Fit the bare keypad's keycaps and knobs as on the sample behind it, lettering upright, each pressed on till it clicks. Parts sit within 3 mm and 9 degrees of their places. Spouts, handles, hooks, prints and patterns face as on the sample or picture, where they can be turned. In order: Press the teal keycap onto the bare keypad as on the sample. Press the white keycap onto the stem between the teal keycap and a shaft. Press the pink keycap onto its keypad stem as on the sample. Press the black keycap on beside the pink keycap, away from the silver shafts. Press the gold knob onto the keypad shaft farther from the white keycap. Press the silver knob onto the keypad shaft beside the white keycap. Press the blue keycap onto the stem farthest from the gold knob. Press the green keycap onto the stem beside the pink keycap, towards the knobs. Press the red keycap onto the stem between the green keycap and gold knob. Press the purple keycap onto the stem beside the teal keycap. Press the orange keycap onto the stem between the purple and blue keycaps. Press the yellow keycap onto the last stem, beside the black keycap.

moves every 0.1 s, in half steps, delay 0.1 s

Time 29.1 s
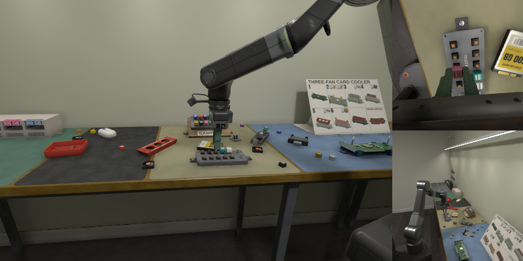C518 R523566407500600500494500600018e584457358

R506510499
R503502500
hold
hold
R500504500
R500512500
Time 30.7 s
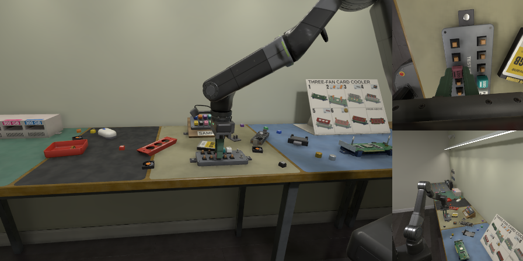C518 R524574406499600500491500600018e581459360

hold
R501508498
R501500498501500498510
R503498500
hold
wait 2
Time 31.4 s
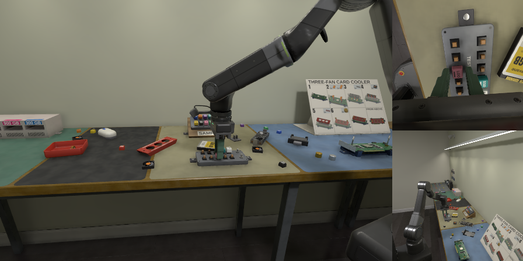C518 R524574406500600500491500600028e581459359

hold
R501486498
R503472500
R511456498500510500500
R524448497500520500506
R542458496499528502500
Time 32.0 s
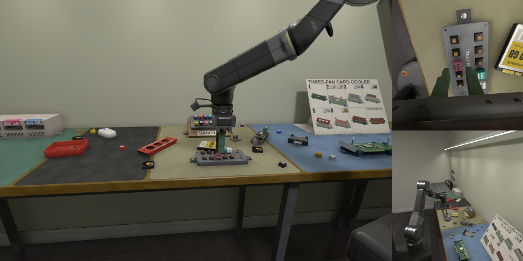C518 R526567406500600500497500600028e584457358

R558474494500532500500
R563484493500534500500
R565492492500534500500
R566498493500534500500
R566498493500534500500
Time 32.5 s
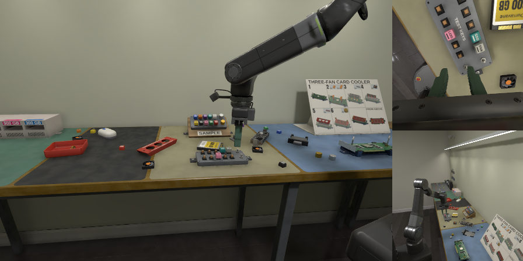C518 R541562405500600500527500596034e596449354

R566498493498536499500
R566498493500536500500
R566500493500534500500
R566500493500534500500
R563504493500534500500
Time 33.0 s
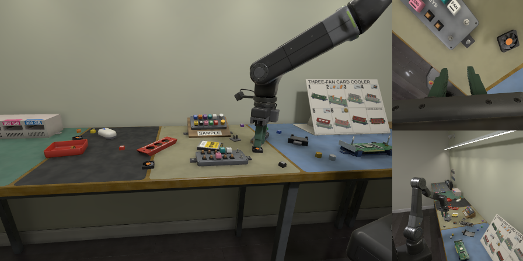C518 R559562403499600500558500582034e608445351

R565506494500534500500
R563514493500534500500
R559522493500534497500
R545532495500534497500
R531536497500532500500
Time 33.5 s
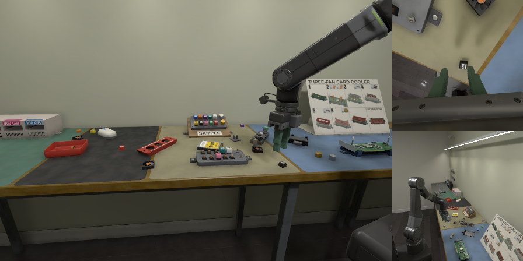C518 R576566401500600500581500559034e615442349

R518530498500524500500
R508520499500516500500
R503510500
hold
hold
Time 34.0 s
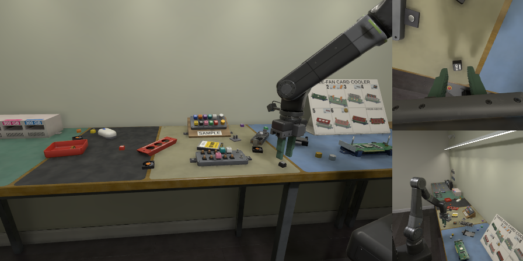C518 R579572401500600500590500545034e613443351

hold
hold
R498500499
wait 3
R501510498
R503522500
R502528501
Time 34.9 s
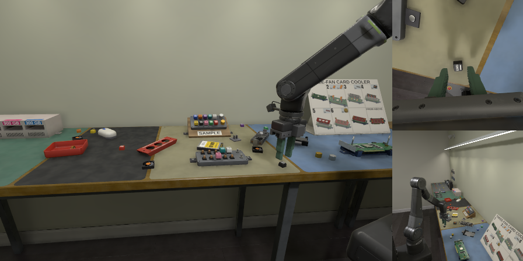C518 R579573401500600500589500545034e613443352

R500526500500498500500
R501520498
R501514498
hold
hold
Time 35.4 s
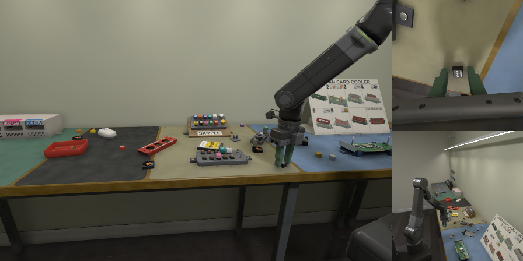C518 R579579401500600500589500546034e608445356

R503500500500500500479
hold
hold
hold
hold
hold
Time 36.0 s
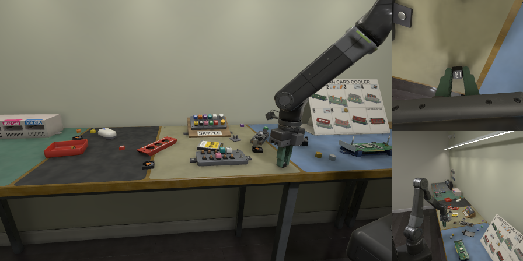C518 R579580401500600500589500545018e608446356

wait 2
R500484500
R500468500500502500500
R501456498500508500500
R497448498500518500500
R487450501500528500500
R479460502500532500500
